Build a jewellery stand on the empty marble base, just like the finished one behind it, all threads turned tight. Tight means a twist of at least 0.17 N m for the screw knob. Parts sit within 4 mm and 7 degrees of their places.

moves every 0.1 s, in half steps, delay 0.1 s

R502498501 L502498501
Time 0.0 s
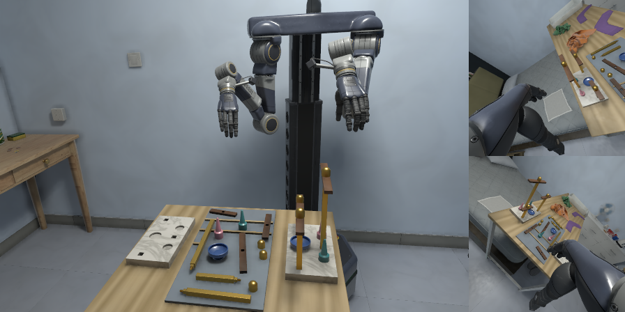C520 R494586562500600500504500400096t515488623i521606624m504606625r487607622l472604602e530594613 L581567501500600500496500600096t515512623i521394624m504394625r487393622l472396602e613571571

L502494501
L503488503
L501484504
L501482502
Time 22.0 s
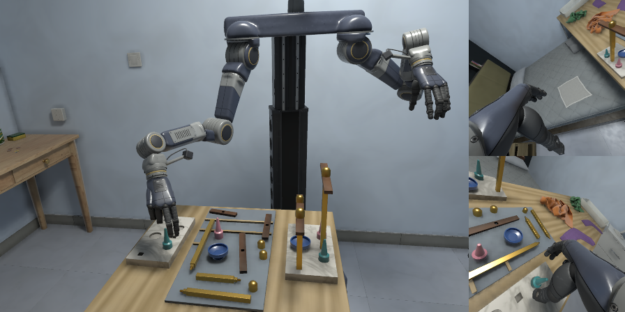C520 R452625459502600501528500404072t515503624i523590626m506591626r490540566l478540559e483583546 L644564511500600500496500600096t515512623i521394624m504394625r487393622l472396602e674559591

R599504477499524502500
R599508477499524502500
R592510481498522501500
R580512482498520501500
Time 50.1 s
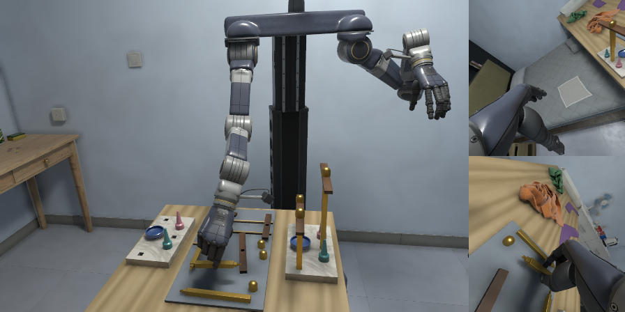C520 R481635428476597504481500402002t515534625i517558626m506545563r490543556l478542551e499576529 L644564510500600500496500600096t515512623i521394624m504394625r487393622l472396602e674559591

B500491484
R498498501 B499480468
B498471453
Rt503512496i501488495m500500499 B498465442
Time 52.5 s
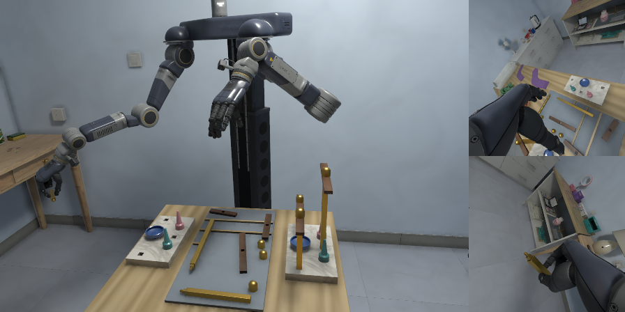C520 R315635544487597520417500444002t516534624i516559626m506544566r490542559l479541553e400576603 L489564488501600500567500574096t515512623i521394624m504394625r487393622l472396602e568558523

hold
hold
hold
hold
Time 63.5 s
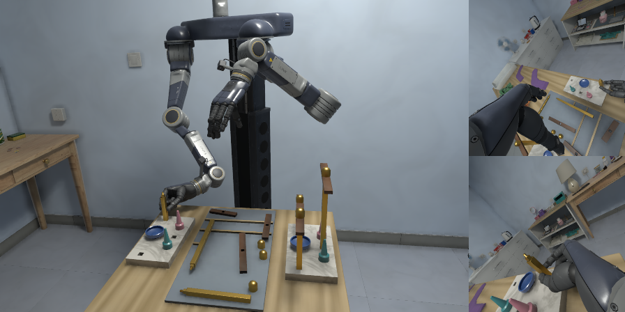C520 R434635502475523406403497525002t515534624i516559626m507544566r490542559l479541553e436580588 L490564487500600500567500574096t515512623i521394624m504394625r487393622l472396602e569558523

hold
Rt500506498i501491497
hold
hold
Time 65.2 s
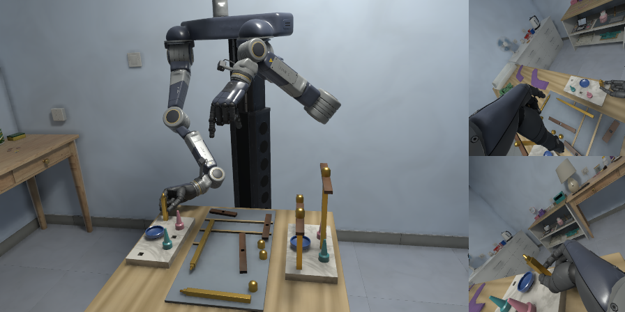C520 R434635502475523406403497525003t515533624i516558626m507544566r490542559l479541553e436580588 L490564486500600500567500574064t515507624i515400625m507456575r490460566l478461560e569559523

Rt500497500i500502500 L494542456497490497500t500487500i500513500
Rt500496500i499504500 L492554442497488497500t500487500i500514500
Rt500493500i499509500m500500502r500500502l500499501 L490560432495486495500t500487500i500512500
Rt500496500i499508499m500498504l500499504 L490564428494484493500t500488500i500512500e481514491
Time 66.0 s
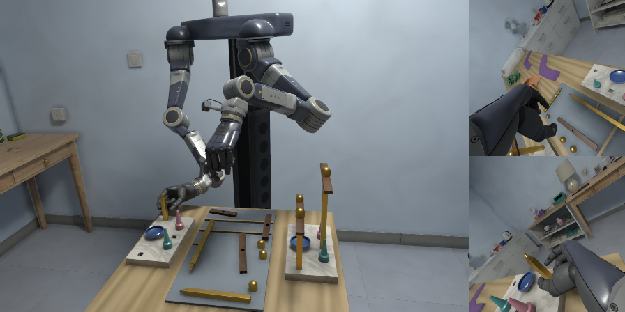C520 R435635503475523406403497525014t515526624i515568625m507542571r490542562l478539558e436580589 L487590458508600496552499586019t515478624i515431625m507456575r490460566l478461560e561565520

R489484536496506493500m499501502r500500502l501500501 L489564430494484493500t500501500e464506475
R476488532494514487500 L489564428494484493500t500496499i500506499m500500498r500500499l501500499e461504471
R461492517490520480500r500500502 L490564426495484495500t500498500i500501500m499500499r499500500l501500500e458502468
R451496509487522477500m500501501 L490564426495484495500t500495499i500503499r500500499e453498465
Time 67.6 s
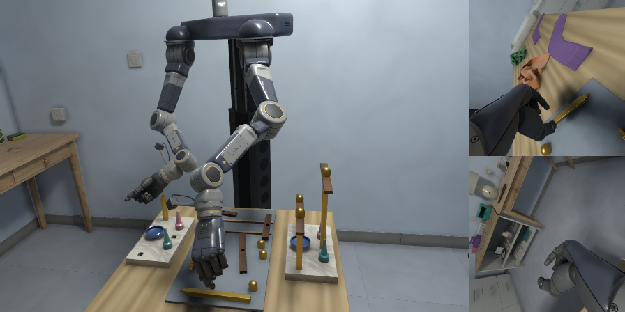C520 R398631518432521430454562563015t515526624i515568625m506543574r490541566l479539559e419584601 L481634412524597495522500598015t515474624i515432626m507456574r490460566l479461560e523562500

R460494519484526481500
R462494521484526481500
R462492521483528482500
R465492522483528482500
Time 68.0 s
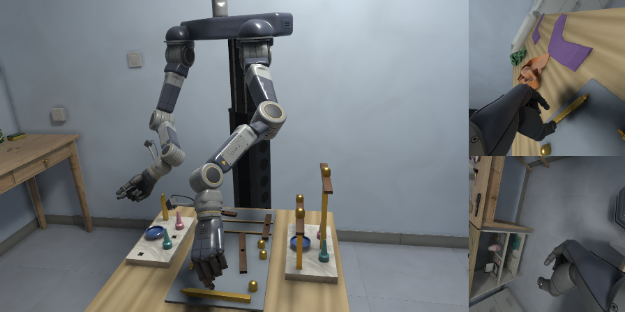C520 R389630523422524442478575562015t515526624i515568625m506543574r490541566l479539559e417585604 L481634412524597495522500598015t515474624i515432626m507456574r490460566l479461560e522562500

R465492522483526482500
R465492524483526484500
R465490524483528484500
R467490524483528484500
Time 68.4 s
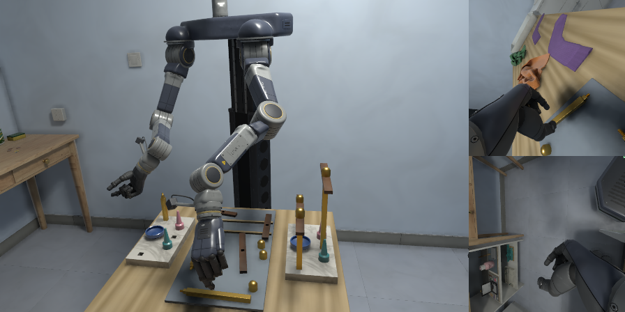C520 R381629528415528456500585553015t515526624i515568625m506543574r490541566l479539559e416586607 L481634412524597495522500598015t515474624i515432626m507456574r490460566l479461560e522562500

R469488523483528484500
R470488525483528484500
R470488525481528484500
R479490520486522487500
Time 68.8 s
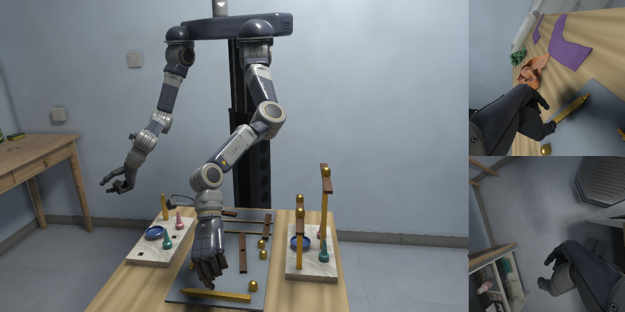C520 R373626534410535473524590537015t515526624i515568625m506543574r490541566l479539559e415586610 L481634412524597495522500598015t515474624i515432626m507456574r490460566l479461560e522562500

R491496511
hold
hold
R501498502
R494494508495508497500
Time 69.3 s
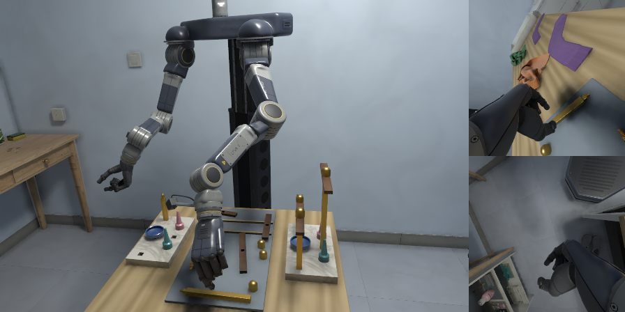C520 R372626535410537476528590533015t515526624i515568625m506543574r490541566l479539559e414586610 L481634412524597495522500598015t515474624i515432626m507456574r490460566l479461560e522562500

R483490519487520491500
R476486525484526486500
R474484528483528484500
R474482528482528486500
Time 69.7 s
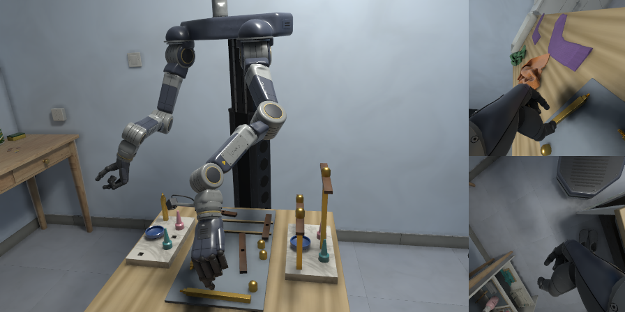C520 R369624539410541484537590522015t515526624i515568625m506543574r490541566l479539559e414586612 L481634412524597495522500598015t515474624i515432626m507456574r490460566l479461560e522562500

R474482528482528486500
R477482529482530486500
R477478529482530486500
R479478531484528486500
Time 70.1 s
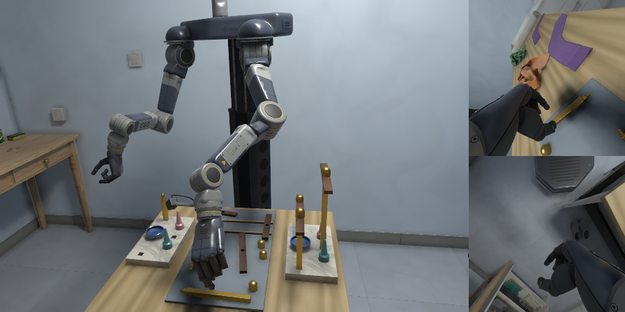C520 R363621545413550497550587500015t515526624i515568625m506543574r490541566l479539559e414587614 L481634412524597495522500598015t515474624i515432626m507456574r490460566l479461560e522562500

R479478531484528486500
R479476531482530486500
R480474533482530486500
R482474534482528486500
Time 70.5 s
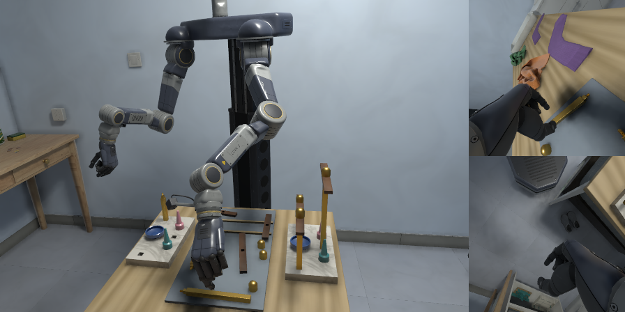C520 R359616552420559509556579476015t515526624i515568625m506543574r490541566l479539559e413587615 L481634412524597495522500598015t515474624i515432626m507456574r490460566l479461560e522562500

R484474533482528486500
R486472533482530486500
R487470535484530488500
R487468537484528488500
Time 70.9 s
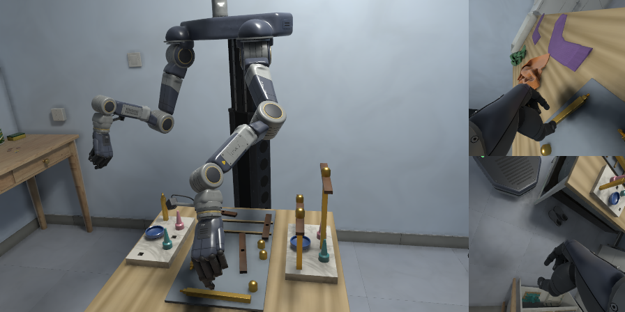C520 R356610560431570518555567450015t515526624i515568625m506543574r490541566l479539559e413587617 L481634412524597495522500598015t515474624i515432626m507456574r490460566l479461560e522562500

R490468538482528486500
R492466539482530486500
R494466539482530486500
R497464540482528486500
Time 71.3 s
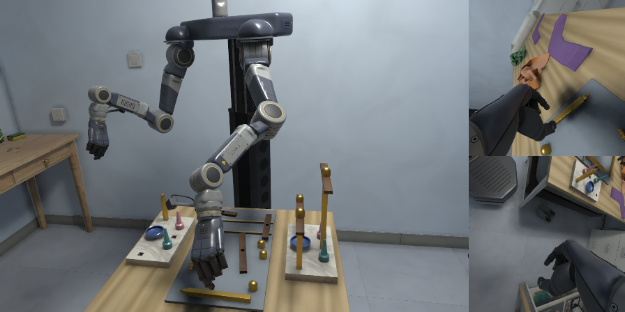C520 R354603568443580521548553430015t515526624i515568625m506543574r490541566l479539559e412587618 L481634412524597495522500598015t515474624i515432626m507456574r490460566l479461560e522562500

R499462542484528486500
R502462543484530486500
R503462543484530486500
R506460544484528486500
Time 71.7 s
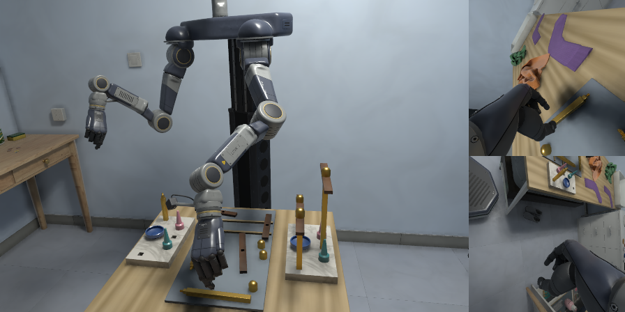C520 R354596576455587521537540416015t515526624i515568625m506543574r490541566l479539559e412587619 L481634412524597495522500598015t515474624i515432626m507456574r490460566l479461560e522562500

R509458547484528486500e489498511
R513460546484528486500e480496539
R516462541484526488500e473494568
R518464543486526487500e474492578
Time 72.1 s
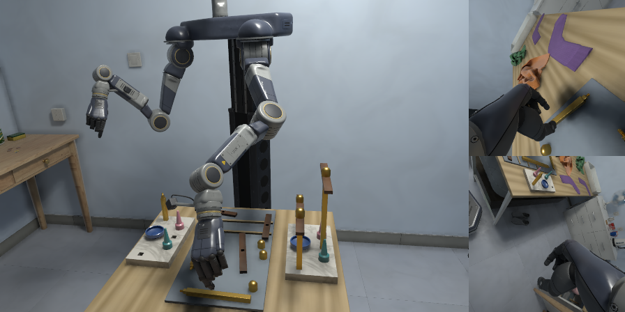C520 R357586586471594517519523404015t515526624i515568625m506543574r490541566l479539559e408586628 L481634412524597495522500598015t515474624i515432626m507456574r490460566l479461560e522562500

R525462545486526485500e478490579
R530460548483528484500e486488577
R536460548484528481500e496486574
R542460547484528481500e501486570
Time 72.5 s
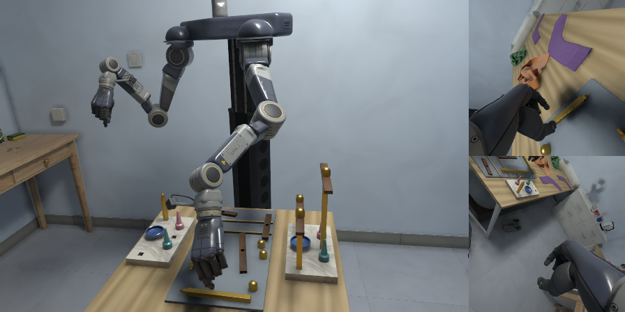C520 R364577596484598510500510400015t515526624i515568625m506543574r490541566l479539559e405584645 L481634412524597495522500598015t515474624i515432626m507456574r490460566l479461560e522562500

R545462544487528483500e507488564
R544468538489524484500e511488555
R533478528490518488500e511492539
R521488517493510491500e506496523
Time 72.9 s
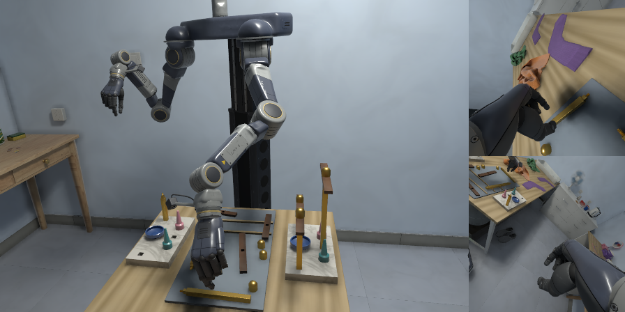C520 R373570603496600503484502401015t515526624i515568625m506543574r490541566l479539559e407582655 L481634412524597495522500598015t515474624i515432626m507456574r490460566l479461560e522562500

R510494508498504494500e501496510
hold
hold
hold
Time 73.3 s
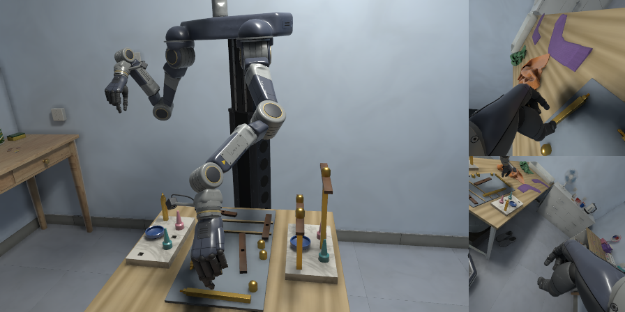C520 R376569605500600500479500402015t515526624i515568625m506543574r490541566l479539559e408581658 L481634412524597495522500598015t515474624i515432626m507456574r490460566l479461560e522562500

L502512501
L504528499
L502542499
L502548501
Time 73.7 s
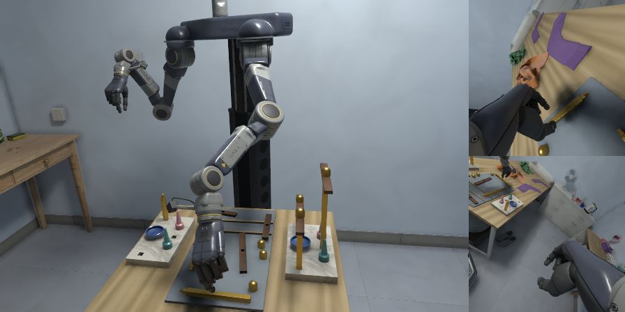C520 R376569605500600500479501402015t515526624i515568625m506543574r490541566l479539559e408581658 L481638412524597495522500598015t515474624i515432626m507456574r490460566l479461560e518563500

L501536504
L501518502
hold
L503504503
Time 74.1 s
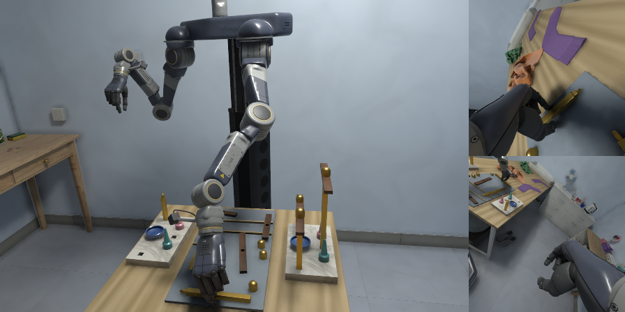C520 R376569605500600500479501402015t515526624i515568625m506543574r490541566l479539559e408581658 L481645411524597495522500598014t515474624i515433625m507456574r490460566l479461560e514563500

Li500499500
hold
Lt500500501
L503502503i501498500
hold
Li500499500
Li499500500
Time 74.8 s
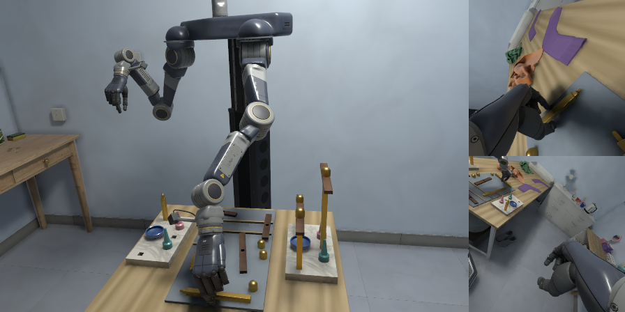C520 R376569605500600500479501402015t515526624i515568625m506543574r490541566l479539559e408581658 L481645412524597495522500598015t515474625i515432625m507456574r490460566l479461560e514563500

hold
Lt501501500
Lt500495500i500504500
Lt500494500
Li500505500
Lt501493499i500505500
Lt501493499i500505500
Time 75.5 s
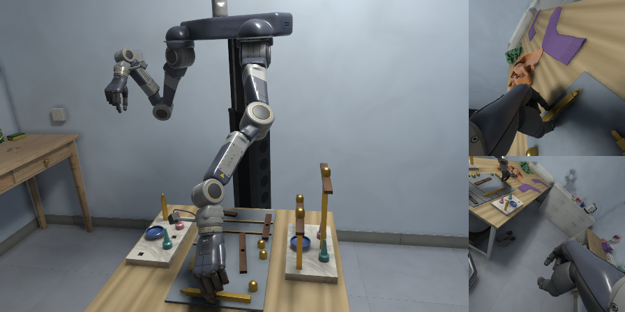C520 R376569605500600500479500402015t515526624i515568625m506543574r490541566l479539559e408581658 L481645412524597495522500598010t514471625i515435625m507456574r490460566l479461560e514563500

Lt501493499i500505500
Li501505500
Lt501498499i501503499
Lt501493498i501507498m500500498r500500498l500500499
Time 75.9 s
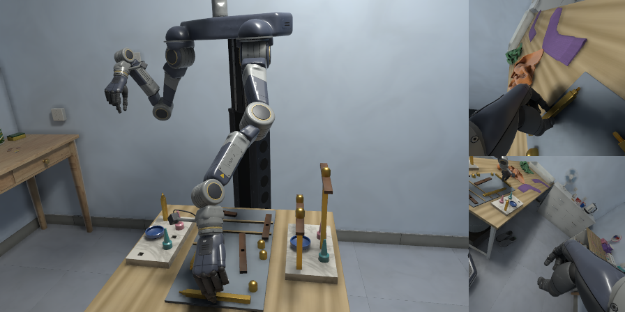C520 R376569605500600500479501402015t515526624i515568625m506543574r490541566l479539559e408581658 L481645411524597494522500598003t515466625i515439626m507456574r490460566l479461560e514563500

Lt501489496i502512495m500500497r500500497l500500497
L503502503t501488496i502513495m500500497r500500497
L504496505t501488496m500500497r500500497l501500497
L504488505i502513496m500500497r500500497
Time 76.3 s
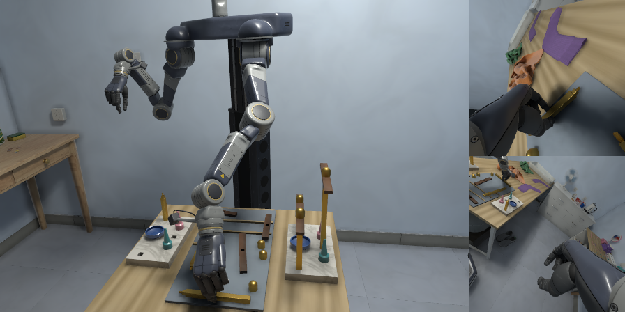C520 R376569605500600500479501402015t515526624i515568625m506543574r490541566l479539559e408581658 L481645412524597495522500598001t515464624i516440625m507456571r490460563l479460557e515563501

L502478501t501490497i502510497m500500497r500500497l501499498
L502472501t500494498i501507498m500500497r500500497l500500498
L501476502t500495499i500505499m500500497l500500498e513492494
L501482502t501494498i501507498m500500497r500499498l500499498
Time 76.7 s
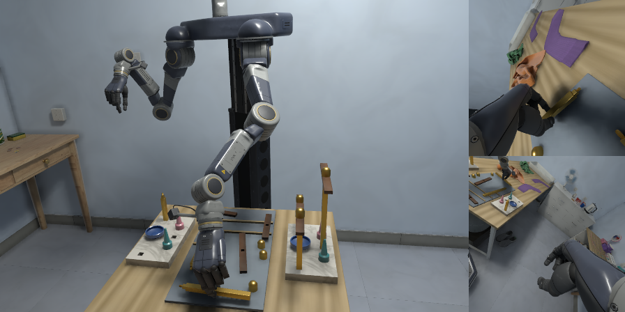C520 R376569605500600500479501402015t515526624i515568625m506543574r490541566l479539559e408581658 L482641412524597495522500598002t515465624i516440625m507456568r490460560l479460554e518563500

L501488502t501492498i501508498m500500497
Lt501490497i502510497r500499498l500499499
Lt501489497i502511497m500499498l500499499
Lt501488496i502512496r499499498l500499499
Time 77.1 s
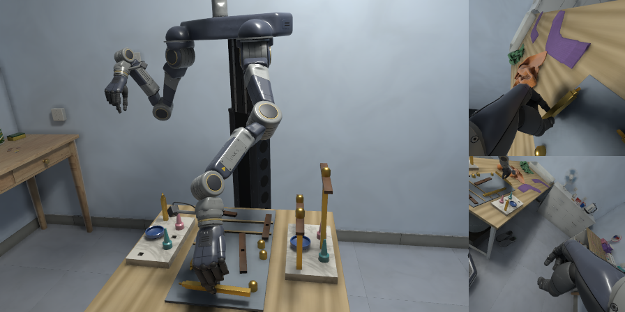C520 R376569605500600501479501402015t515526624i515568625m506543574r490541566l479539559e408581658 L481639412524597495522500598002t515465624i516441626m507456564r490459558l479459552e519562500

L501496502
L501482502t501488496m500500499r500499499l500500499
L501466502501500504500r500499499
L494448508502498514500
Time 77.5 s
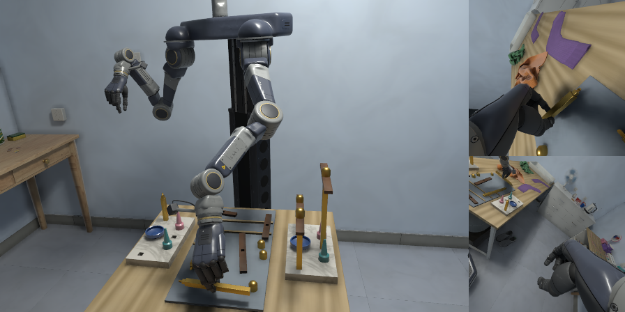C520 R376569605500600501479501402015t515526624i515568625m506543574r490541566l479539559e408581658 L481637412524597495522500598002t515465624i516441626m507455563r490458556l478458551e520562500

L486438516504498522500
L476454525506500529500
L463476533508500535500e528514517
L458486536508498537500e522518519
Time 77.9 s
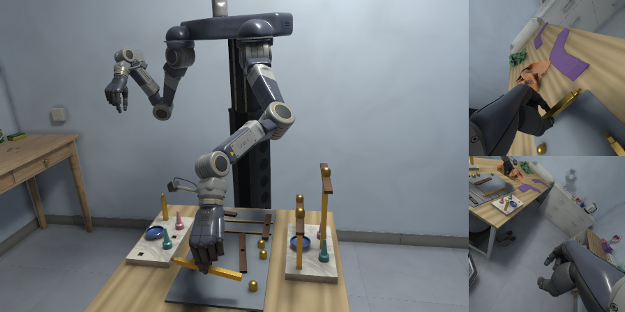C520 R376569605500600500479501402015t515526624i515568625m506543574r490541566l479539559e408581658 L476627416505600499521500598002t515465624i516441626m507455563r490458556l478458551e529564502

L458488536508498537500
L460488534506500538500
L460490536506500538500
L460490536506498538500
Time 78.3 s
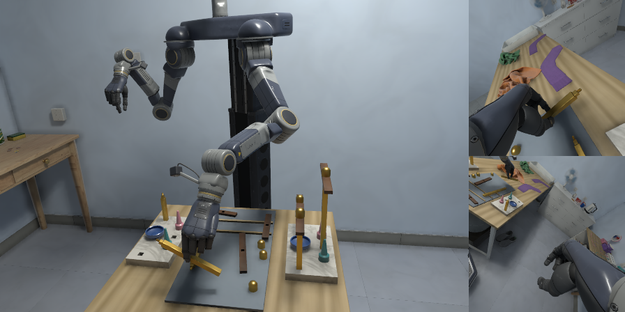C520 R376569605500600501479501402015t515526624i515568625m506543574r490541566l479539559e408581658 L465624424476597504520501598002t515465624i516441626m507455563r490458556l478458551e533569507

L458490536506498538500
L458490536508500537500
L458490536508500537500e501522527
L458490536506498538500e500522529
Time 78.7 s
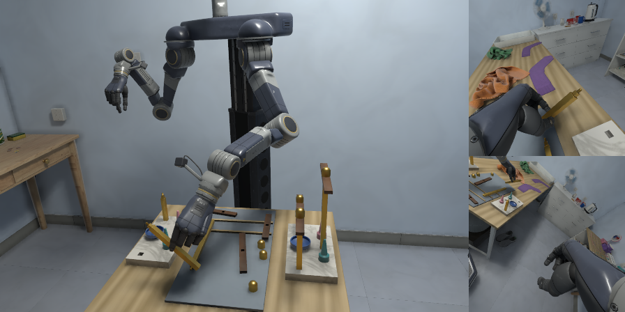C520 R376569605500600501479501402015t515526624i515568625m506543574r490541566l479539559e408581658 L455622432450586509519501598002t514465624i516441626m507455563r490458556l478458551e534575514

L458492536506498538500
L458492536506500538500
L458492536506500538500
L456492537506498538500t503488496r500499500
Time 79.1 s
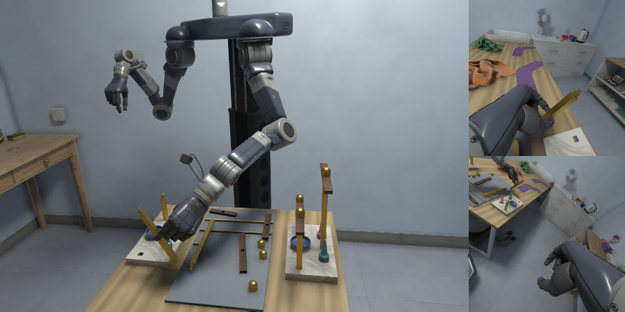C520 R376569605500600501479501402015t515526624i515568625m506543574r490541566l479539559e408581658 L443619441425565513518501598002t514464624i516441626m507455563r490458556l478458551e532582523

L456492537507498540500
L456492537507500540500
L456492537506500538500
L458500536506498536500
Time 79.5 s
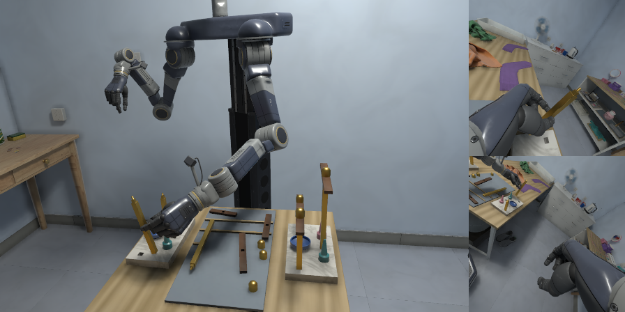C520 R376569605500600500479501402015t515526624i515568625m506543574r490541566l479539559e408581658 L434617448411543515517501599002t515464624i516441626m507455563r490457556l478458551e528586529

L465508530505498532500
L479518520501500520500
L492524508500500508500
L501516502
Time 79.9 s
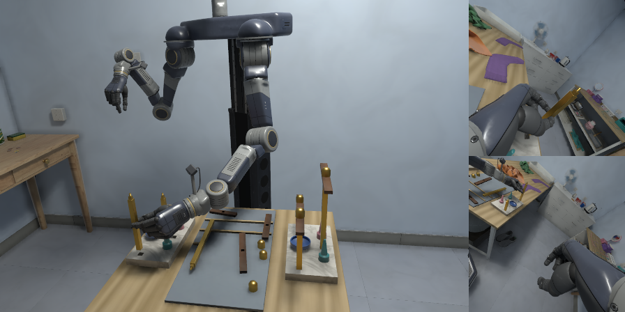C520 R376569605500600500479501402015t515526624i515568625m506543574r490541566l479539559e408581658 L427620453404525515516501599002t515464624i516441626m507455563r490457556l478458551e520589535

hold
L502498501
hold
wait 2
L502502501
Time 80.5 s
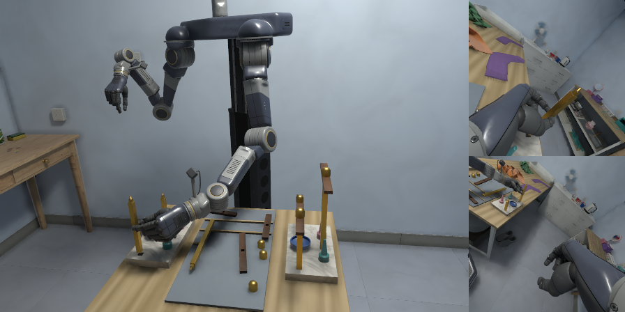C520 R376569605500600500479501402015t515526624i515568625m506543574r490541566l479539559e408581658 L427621453404525515516501599002t515464624i516441626m507455563r490457556l478458551e519589535

L504506501501500502500
L504510499
L502512499
L502512501
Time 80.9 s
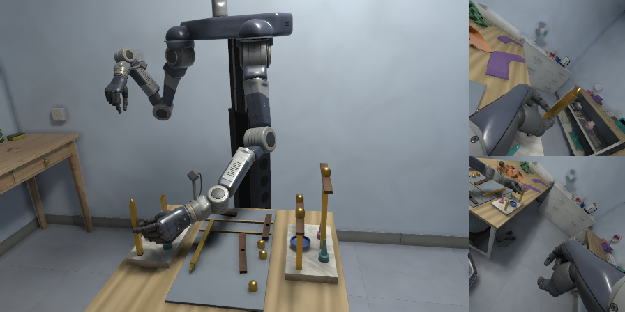C520 R376569605500600500479501402015t515526624i515568625m506543574r490541566l479539559e408581658 L427623453404524515516501599002t515464624i516441626m507455563r490457556l478458551e518589534

L502508501
hold
hold
L502500501
hold
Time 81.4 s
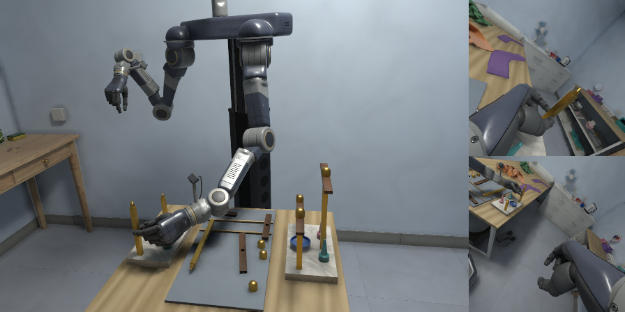C520 R376569605500600500479501402015t515526624i515568625m506543574r490541566l479539559e408581658 L427625453404524515516501599002t515464624i516441626m507455563r490457556l478458551e517589534

hold
hold
L501500502
L501502502
L502506499502500499500
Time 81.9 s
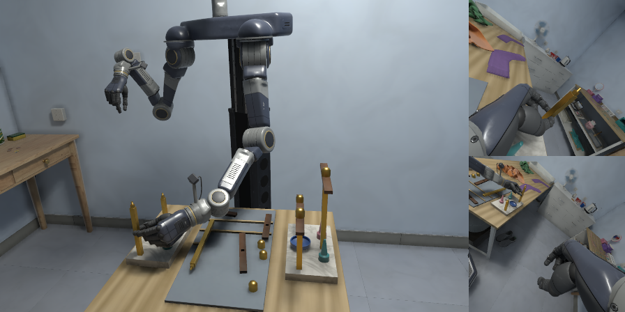C520 R376569605500600500479501402015t515526624i515568625m506543574r490541566l479539559e408581658 L427626453404524515516501599002t515464624i516441626m507455563r490457556l478458551e517589534

L502508499
L502506501
L502504501
L501502502
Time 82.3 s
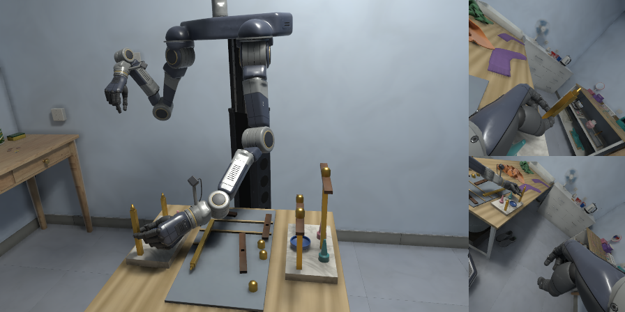C520 R376569605500600500479501402015t515526624i515568625m506543574r490541566l479539559e408581658 L427627453404524516516500599002t515464624i516441626m507455563r490457556l478458551e517588533

hold
hold
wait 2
Lt501494499i501507498
Lt499500500i499500500
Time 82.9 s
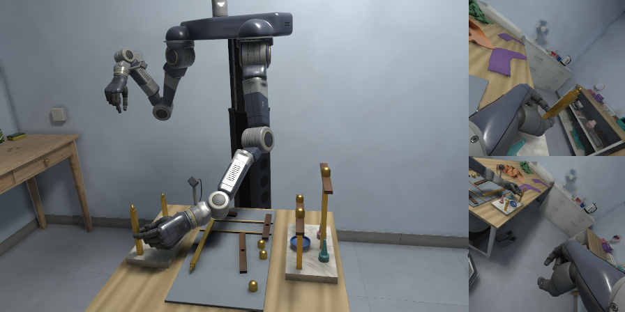C520 R376569605500600500479501402015t515526624i515568625m506543574r490541566l479539559e408581658 L427628453404524516516500599002t515465624i516441626m507455563r490457556l478458551e516588533

Lt500501500i500498500
Lt500502500i500497500
Lt500503500i500496500
Lt500507500i499493500m500500502r500501502l500501501
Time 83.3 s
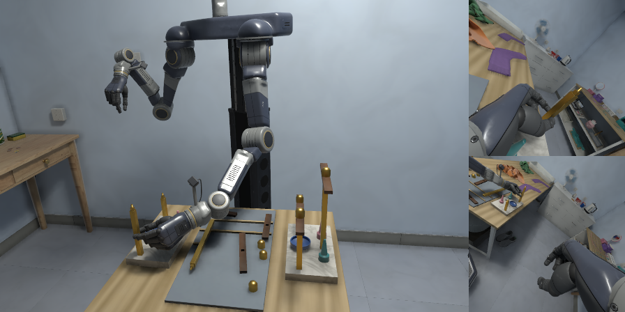C520 R376569605500600500479501402015t515526624i515568625m506543574r490541566l479539559e408581658 L427628453404524516516500599006t515467624i516438626m507455563r490457556l478458551e516588533

Li499495500m500500504r500504504l501503503
L504496501m500500505r500501505l500501504
L516492500t500502500m499501508r500501503l500501503
L528486496r500500502l500499504
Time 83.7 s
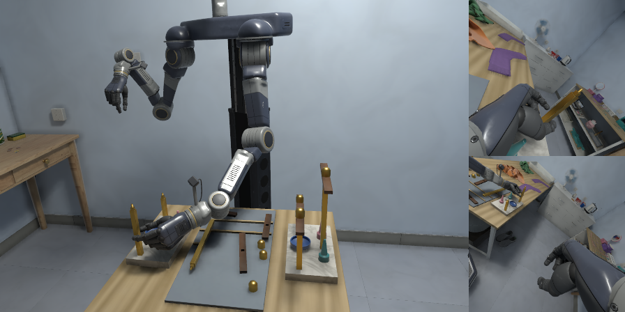C520 R376569605500600500479501402015t515526624i515568625m506543574r490541566l479539559e408581658 L428627453404524516516500599015t515473624i515432626m507456569r490459561l478460555e517589534

L534466497499494496500m500501504r500500502e534506520
L537450498499490488500m500500502r500500502e543510534
L531460506499484482500m500500502r500500502l500500501e535512542
L524480510498478478500r500500502e529508538
